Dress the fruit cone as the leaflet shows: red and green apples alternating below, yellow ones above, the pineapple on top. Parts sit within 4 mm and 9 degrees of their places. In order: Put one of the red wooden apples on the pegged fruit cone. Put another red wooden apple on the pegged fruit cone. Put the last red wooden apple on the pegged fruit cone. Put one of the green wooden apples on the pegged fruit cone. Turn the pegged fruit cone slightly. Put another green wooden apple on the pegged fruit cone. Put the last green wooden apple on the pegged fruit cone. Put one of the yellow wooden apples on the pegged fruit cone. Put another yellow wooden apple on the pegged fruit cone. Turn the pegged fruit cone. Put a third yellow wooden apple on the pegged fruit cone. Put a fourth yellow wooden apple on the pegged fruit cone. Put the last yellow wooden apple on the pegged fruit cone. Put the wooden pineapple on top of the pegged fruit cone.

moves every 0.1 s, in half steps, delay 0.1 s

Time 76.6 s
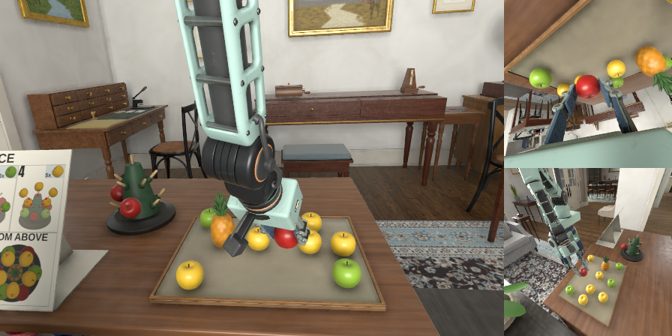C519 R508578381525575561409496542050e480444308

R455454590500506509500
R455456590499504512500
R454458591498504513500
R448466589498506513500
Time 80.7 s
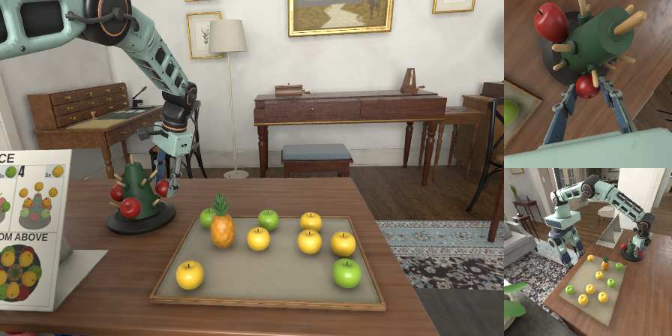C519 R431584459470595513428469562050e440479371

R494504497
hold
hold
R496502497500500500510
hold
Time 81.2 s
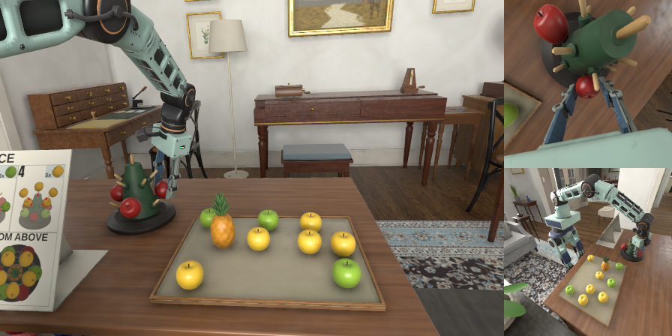C519 R430585458470595514428469562050e440478371

hold
R503500501
R508492502
R516476505
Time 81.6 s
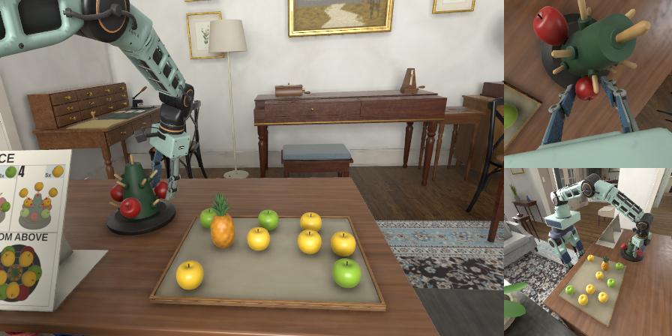C519 R430585458471595514428469562060e440478371

R532460501500502496500
R551454489505508484500
R560456472508512473500
R561464458509514466500
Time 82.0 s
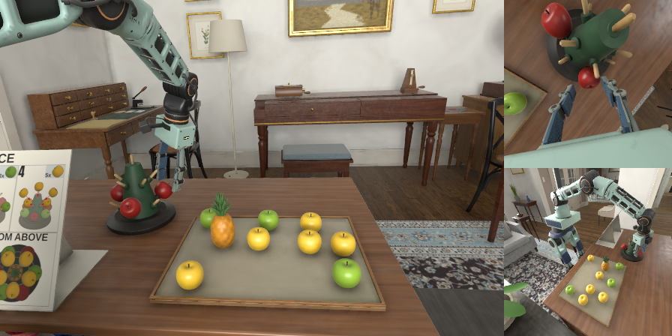C519 R436578458476596516428471563060e440471369

R563474452509514466500
R562484451509514466500
R563494448509514466510
R562504446509514466500
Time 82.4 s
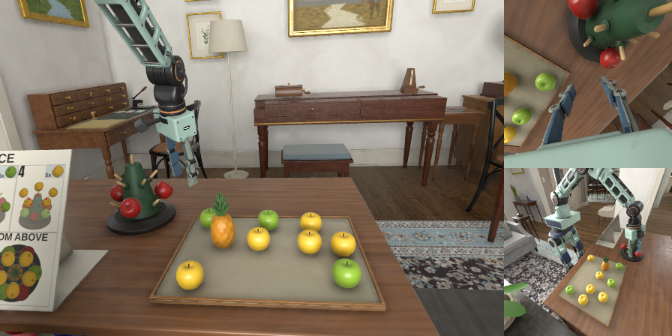C519 R450572448502597524429484569060e433451362

R560512447509516466500
R561520449509516466500
R551526455509512470500
R532532467506508478500
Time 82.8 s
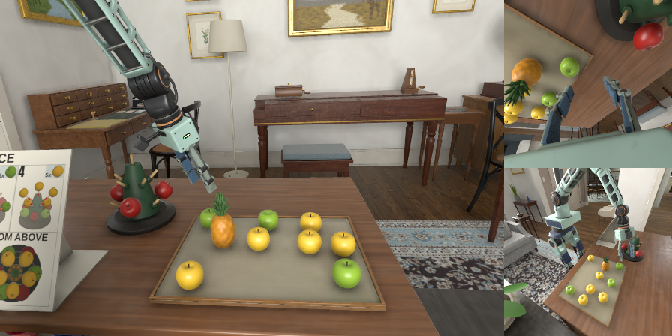C519 R463574436528591529435496576070e418445360

R516528480504506486500
R505516493
hold
R500502500
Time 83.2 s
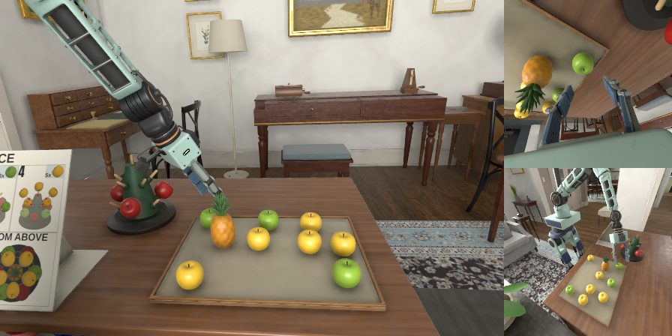C519 R468578431539587531438500578070e408449363

hold
hold
R496524497
R492548493
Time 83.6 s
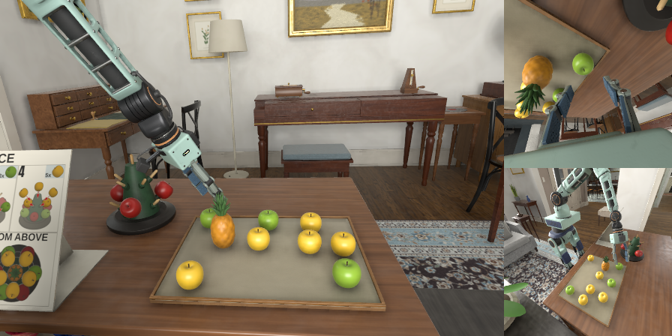C519 R468579431539587531438500578070e407450364

R489560492
R489554492
R492544493
R494530497
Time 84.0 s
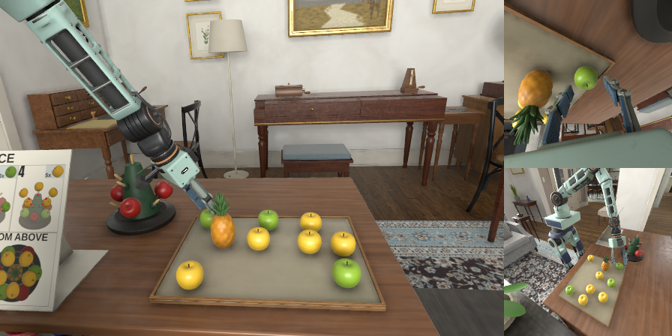C519 R466590429539587531438500578070e405457368

R496514497
hold
R500500500
R500500500500500500473
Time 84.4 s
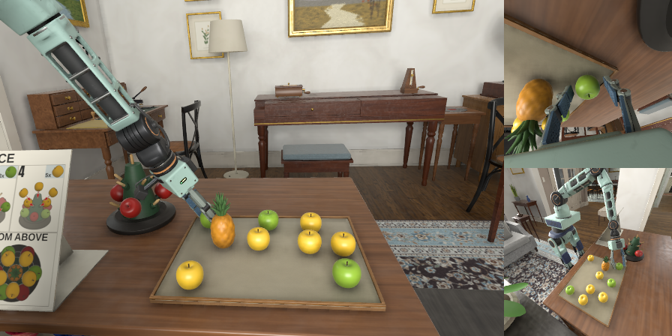C519 R465594429539587531438500578070e404460370

hold
R500500500
hold
hold
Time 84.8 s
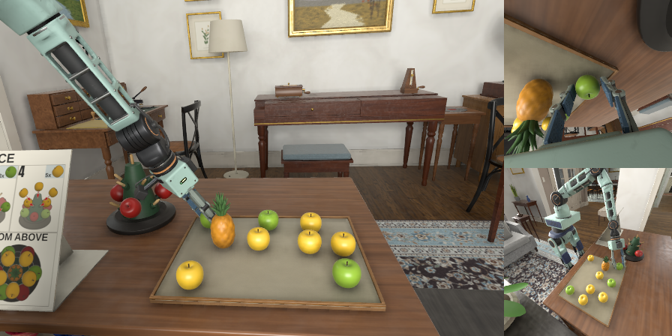C519 R465594429539587531438500578051e404460370

hold
hold
R500500500500500500493
hold
hold
R500500500500500500504
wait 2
R500478500
R496456500499500503500
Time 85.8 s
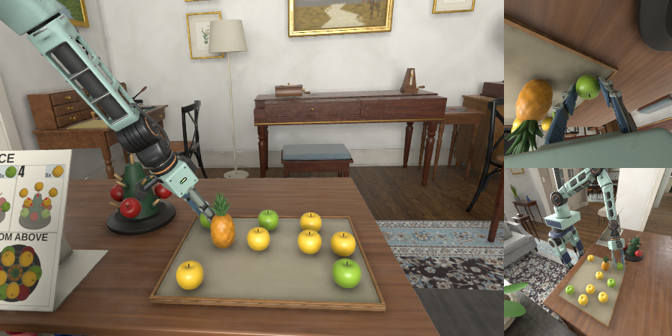C519 R465593429539587531438500578049e404460370

R486452503505506513500
R480464504511514524500
R476472506513516529500
R473476508513516532500
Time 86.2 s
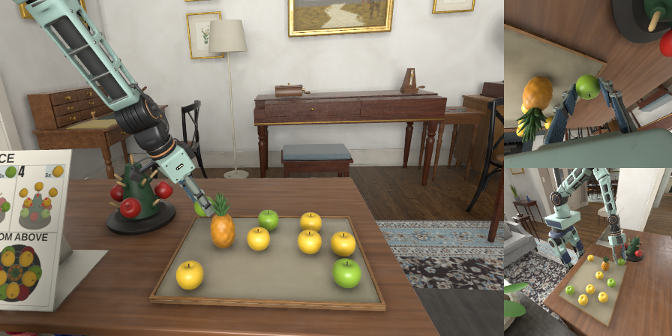C519 R462585429531589533444489582049e410451365

R470482507511516533500
R470484507509516534500
R468486508509516534500
R468488508507516535500
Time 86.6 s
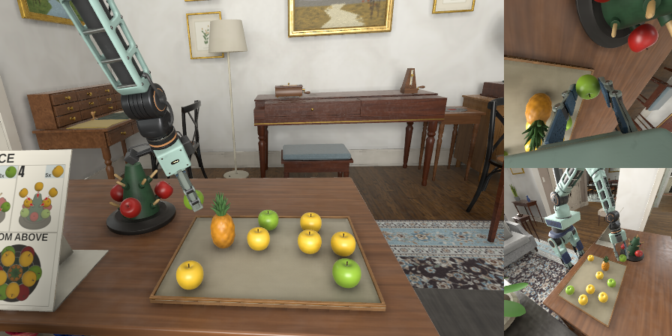C519 R455581431515591538459471587049e426444358

R468490508506518533500
R468488508505518534500
R466490509503516535500
R468492508503516535500
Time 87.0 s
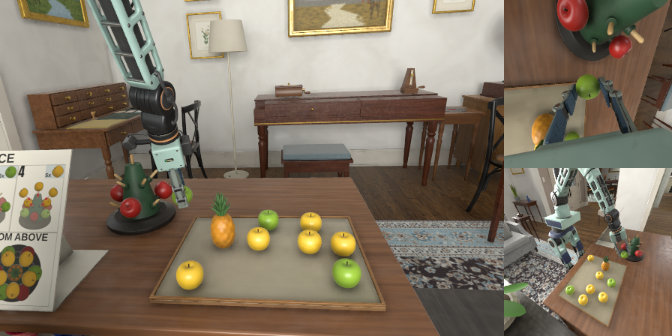C519 R448579433498591541480460589049e441443353

R468494508503516535500
R466496509502516533500
R469502510500512525500
R472508511500506516500
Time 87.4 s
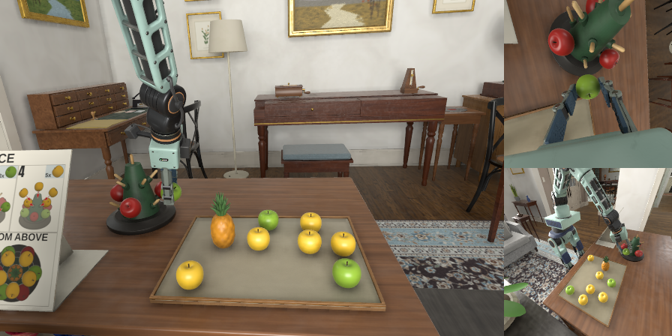C519 R441577435481588543501456590049e454447348

R481506508
hold
R499500498
hold
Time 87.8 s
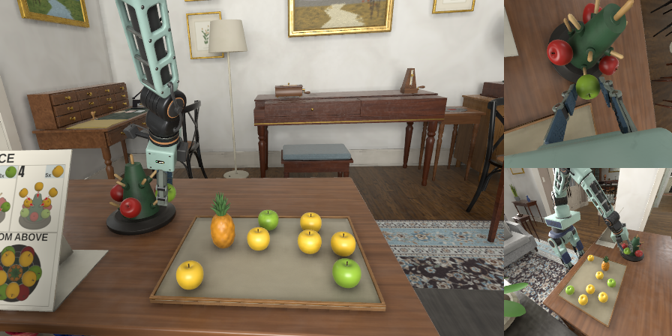C519 R438578436478587544505456590049e457450349

hold
R496502502
R493506504
R491508505
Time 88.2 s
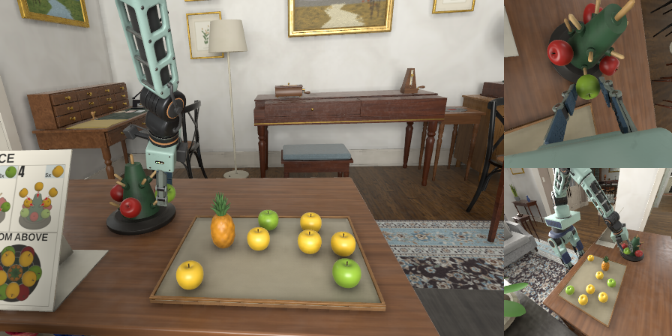C519 R437579436478587543504456590049e457450349

R493508504
R492508502
R492508502
R491508505
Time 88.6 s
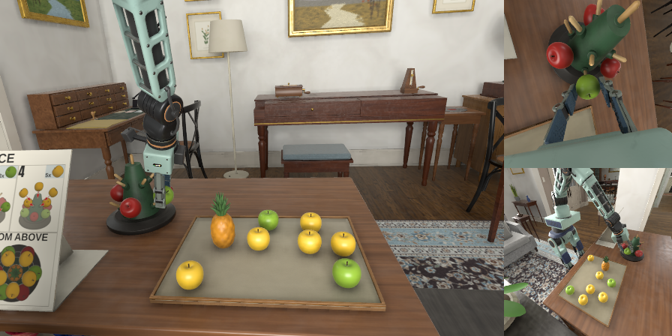C519 R435581437478587544504456590049e456451350

R491506505
R493506504
R493506504
R493508504
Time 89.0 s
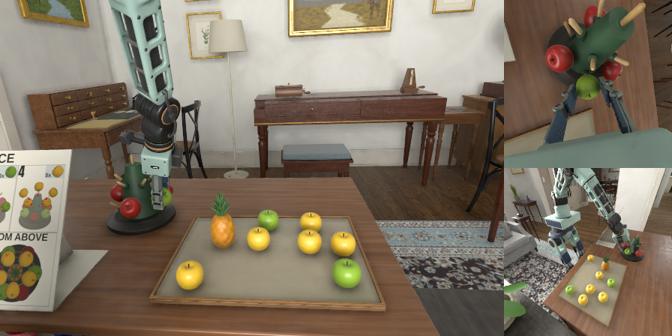C519 R434582438478587543504456590049e455452352

R491508505
R491506505
R493506504
R493508504
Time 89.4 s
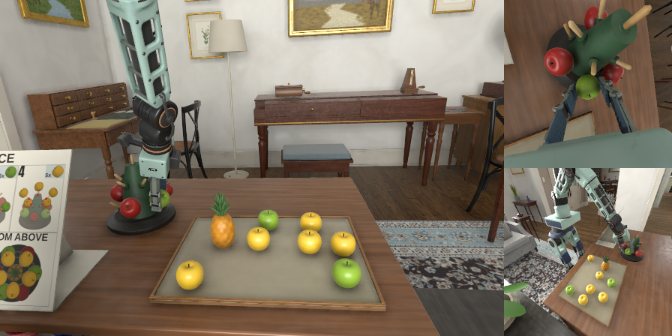C519 R432584439478587543504456590049e454453353

R491508505
hold
R500500500
hold
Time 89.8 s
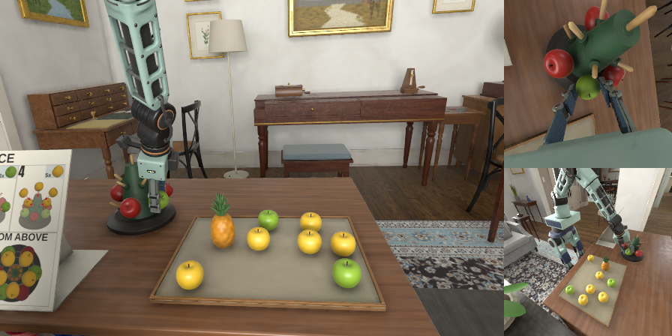C519 R431585439478587543505456590049e453454354

hold
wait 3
R500500500500500500512
hold
hold
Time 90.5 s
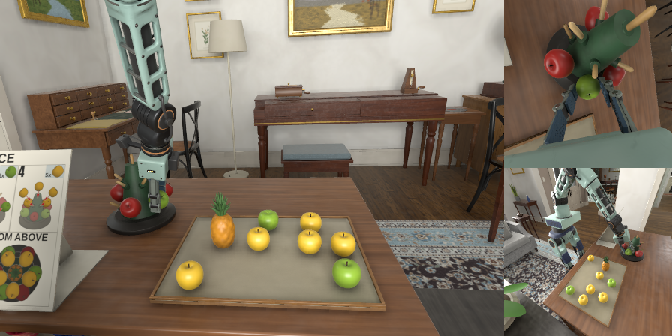C519 R431585439478587544504456590051e453454354

hold
R500498500
R502482492
R506464486
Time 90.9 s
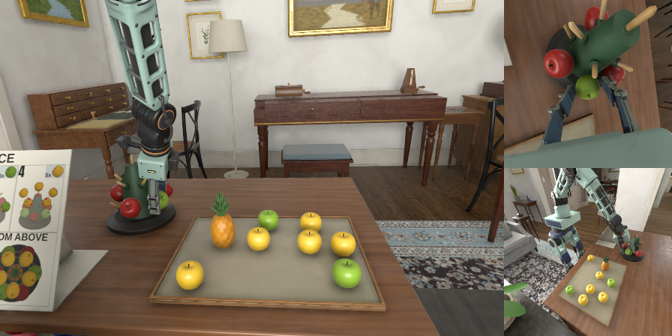C519 R431585439478587544504456590061e453454354

R501442486491502496500
R494428494479504491500
R480420509473504487500
R472420520469504485500
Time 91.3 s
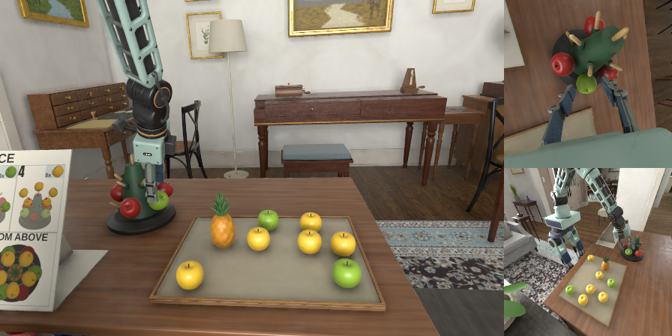C519 R432573437481591538504462593061e444444352

R468426524469506485500
R463432529468506483518
R458446536468506483500
R452464542471504484500
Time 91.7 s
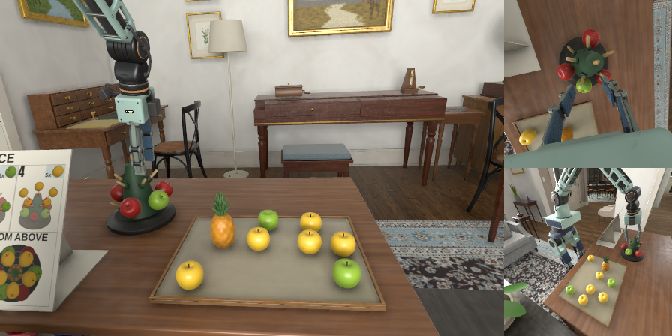C519 R425557442492598517505483598062e422440356

R466500530483502489500
R484526513493502495500
R499526503
hold
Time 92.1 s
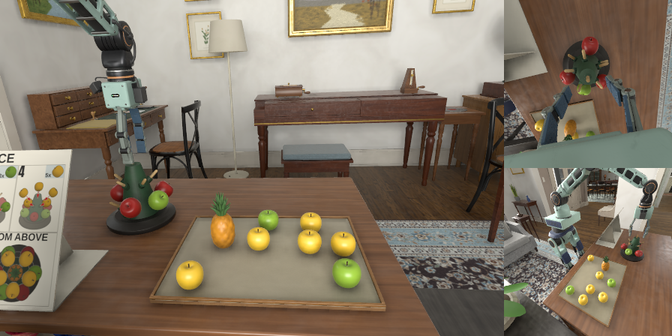C519 R418555448500600503506497600079e413451365

hold
hold
R501520502
R503540505
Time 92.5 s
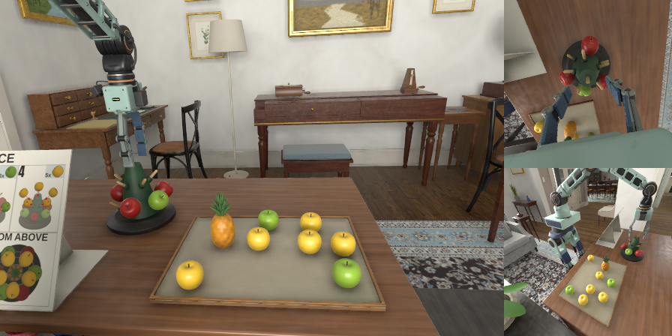C519 R418557448500600503507497600079e413451365

R503556505
R502556504
R501548502
R500534500502498499493
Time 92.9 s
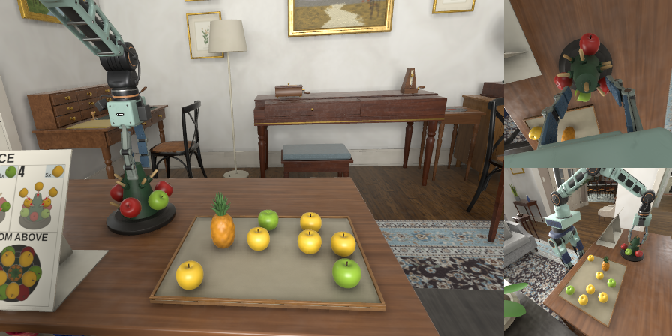C519 R419567449500600503507497600080e413457368

R500516500502490499500
R500504500500480500500
R502500499500472500500
R502500499499466498500
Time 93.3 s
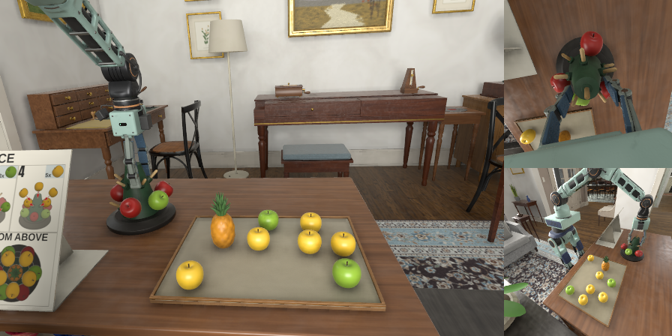C519 R419572449500600503499497600072e414459369

R500500500501460497500
R500500504500458500500
R501500506500456500500e522508502
R502500508499456498500
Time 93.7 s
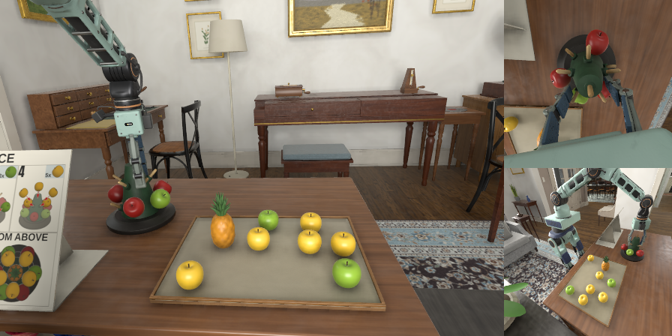C519 R420572449500600503474497597075e416459369

R502500508499456498500
R500500509499456498500
R502500508499458498500
R502498508499458498500
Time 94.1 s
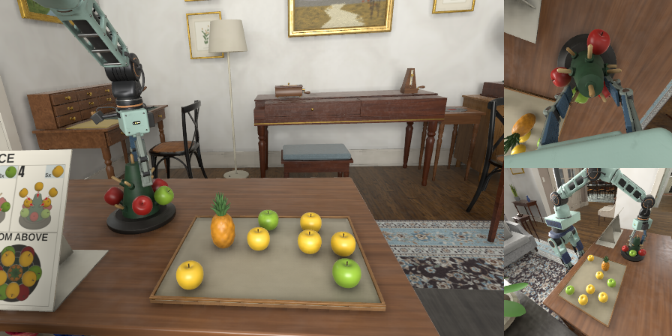C519 R420572451500600504448497585075e419461370

R499498507499458498500
R499498507498456496500
R499498507498456496500
R499500507498456496500
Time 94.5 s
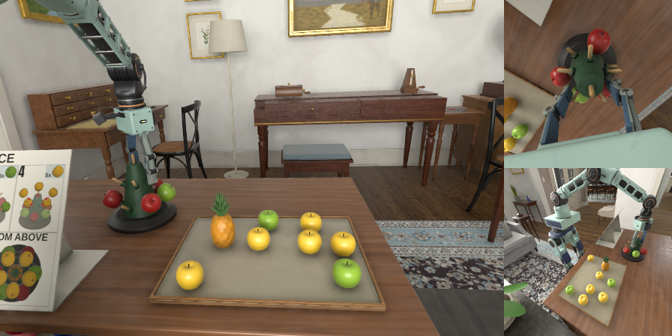C519 R420572453500600504426497567075e420463371

R499500507499458498500
R498500505498456496500
R498500505498456496500
R497500504500458496500
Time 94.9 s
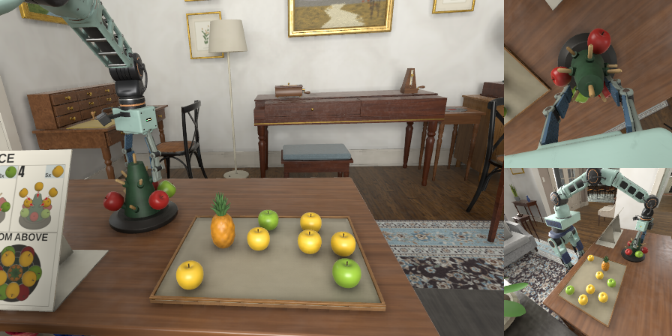C519 R420572454499600503410498543075e422466371

R499500503500464496500
R499500503498472496500
R501500502498482496500
hold
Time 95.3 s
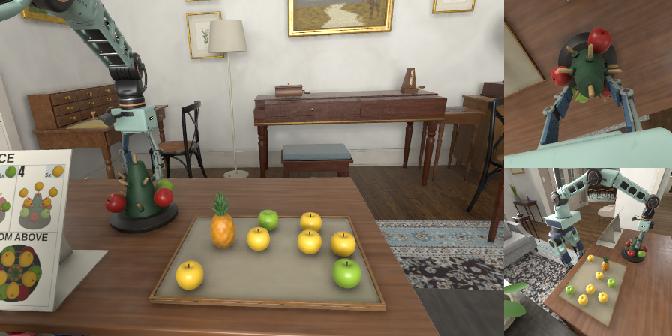C519 R419572455499600503403498522076e423467372

hold
R496500497499508498510
R491500496499524498504
R491500496499526498500
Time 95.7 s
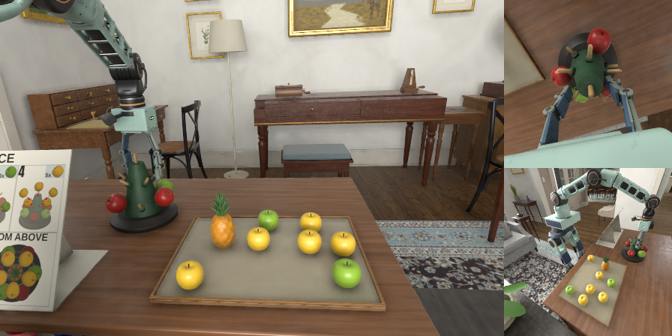C519 R419572455499600503403498524073e422467372

R492496498500520500500
R496478497500512500500
R501454497
R502424492
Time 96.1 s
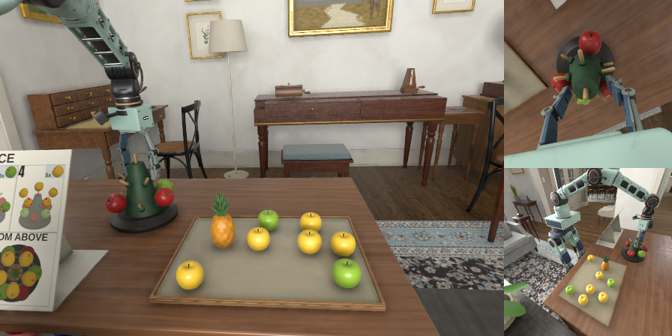C519 R417570454500600503408499539080e420465371

R505406479
R514406458
R526426438e525416446
R548458429
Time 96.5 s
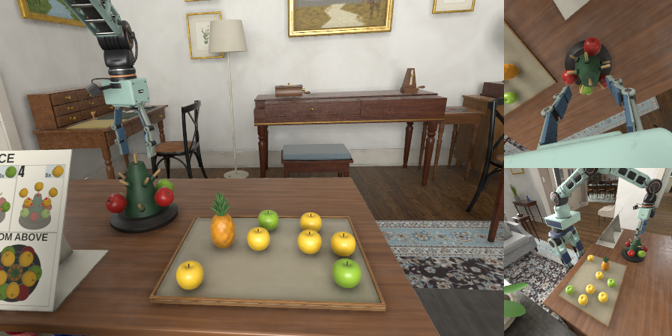C519 R419552450500600503408499539080e421452365

R569484426498500501490
R581502431
R586508436
R589514438497504499500
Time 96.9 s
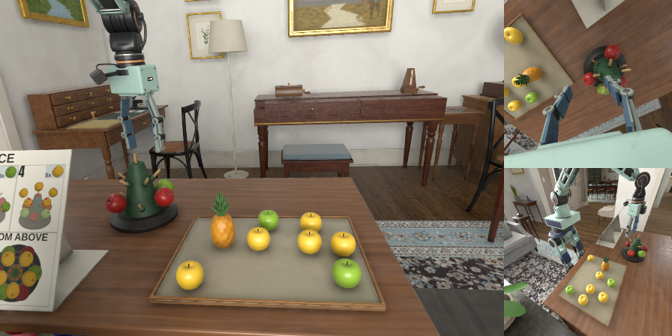C519 R432546435500600504408498539071e429438353

R589516441499506498500
R589518441500512500500
R590516440500518500500
R590516440499522498500
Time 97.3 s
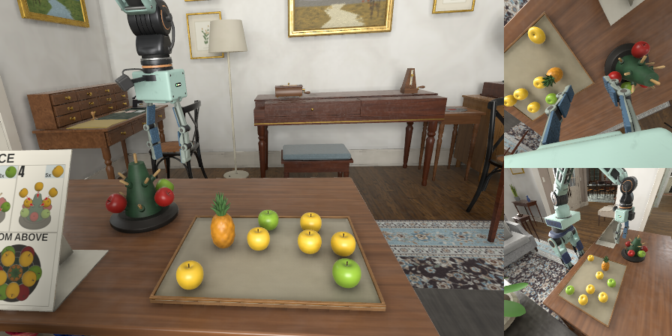C519 R451549421500600504410499544070e436433345

R589516441499522498500
R592518439501522497500
R590518440503520496500
R589516441503520494500
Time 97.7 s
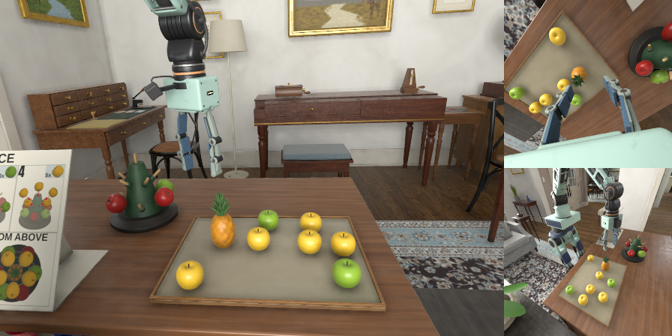C519 R470553408502600504418499558070e443431339

R590516443502522492500
R591518442504522491500
R592520444506522490500e526500477
R591522446507522487500e524502480
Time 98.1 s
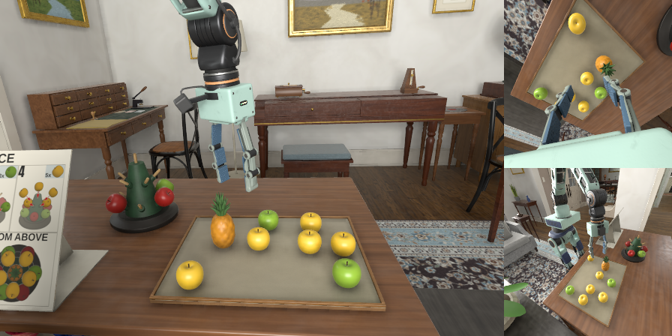C519 R489557395507600506429501570070e448430334

R592526448508520485500
R593530452511520483500
R593532454513522482500
R596536459514522479500
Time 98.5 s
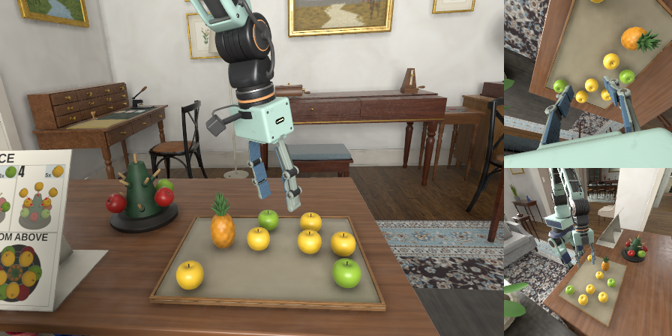C519 R509562384519598510441503580070e453431331

R594542463515520478500
R591546467517520477500
R586546470516520475500
R558544478513514482500
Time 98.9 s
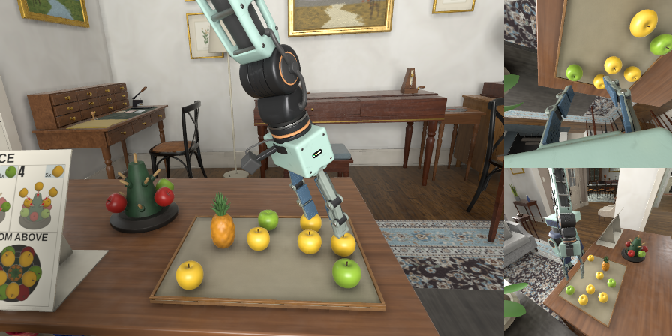C519 R529571375536592517455501589070e459437333

R529538487508506489500
R512520493503502494500
R502508499
hold
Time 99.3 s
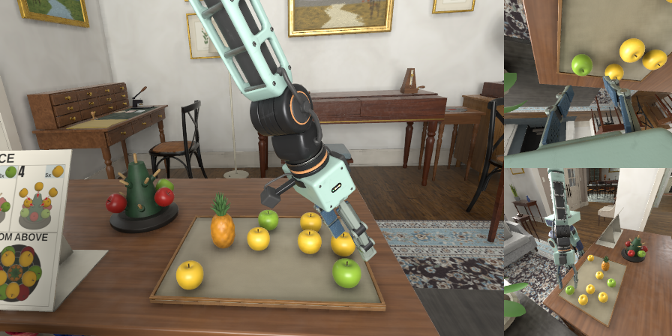C519 R538579371545587520461499592070e463443337

R500500500
hold
hold
R496522497
R493546492
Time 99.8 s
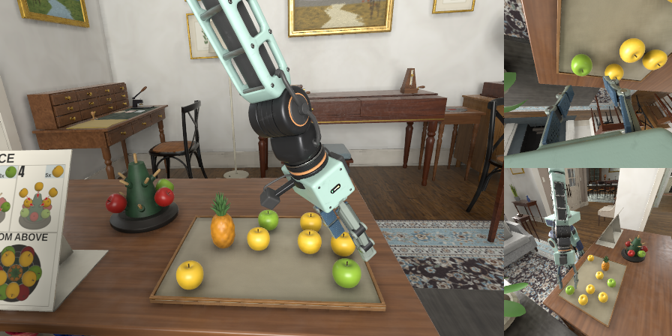C519 R538579371545587520460500592070e462443338

R491558491
R489554492
R490544494
R494530497
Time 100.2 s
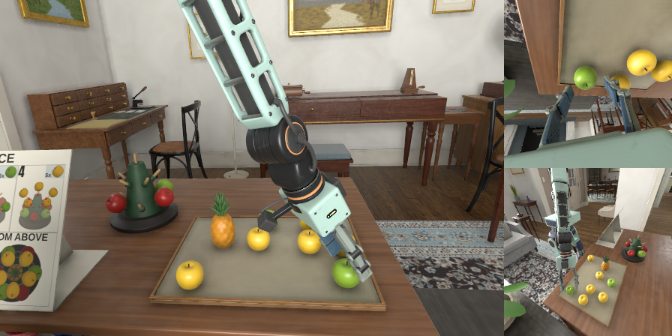C519 R536590369546587520461500592070e465450342

R497514499
hold
hold
R500500500500500500473
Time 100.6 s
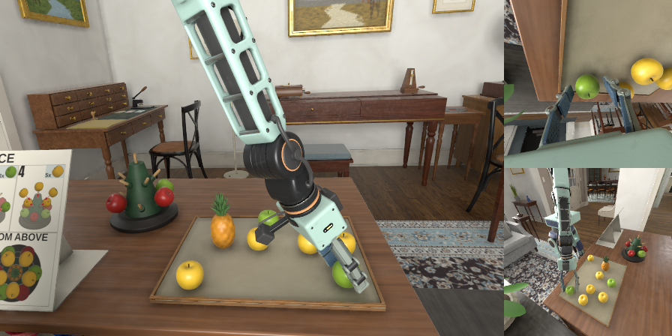C519 R535594369546587520460500592070e466453344

hold
hold
hold
hold
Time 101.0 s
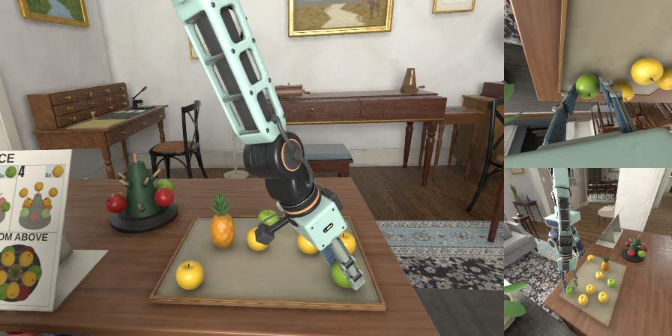C519 R535594369546587520460500592050e466453344

hold
R500500500500500500493
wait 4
R498478501
R493452504497496499500
R473426517492486498500
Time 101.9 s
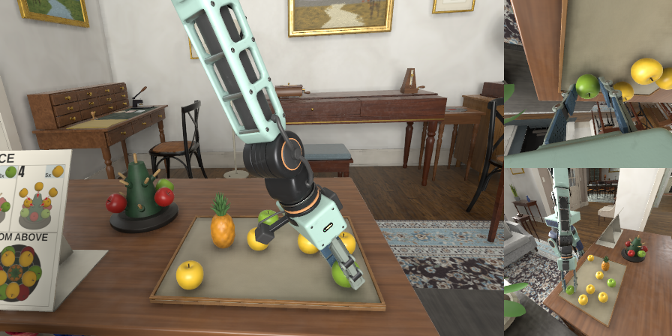C519 R535592369546587520460500592049e465452343

R451418531487476493500
R439418542485470492500
R433426545482468492500
R432430546480468493500
